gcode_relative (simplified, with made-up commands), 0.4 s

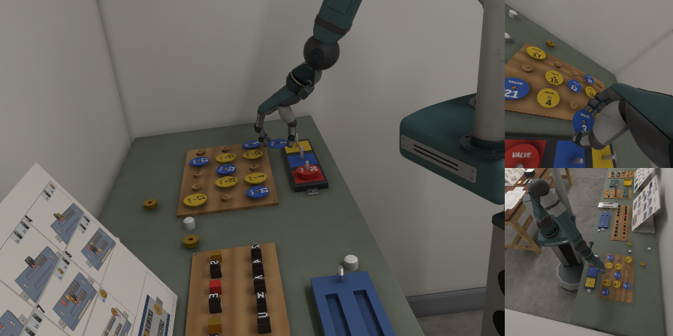R 405 328 75, 0 1 -100, 75 66 1, 43, tips 15 16 124, 21 74 126, 4 74 125. Base. Camera -568 743 508, 85 -30 -42, -38 -92 -11

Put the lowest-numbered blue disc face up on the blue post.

G91 G1 X-15.6 Y-40.6 Z-8.9 A-0.4 B-0.2 C-2.7 S28.3
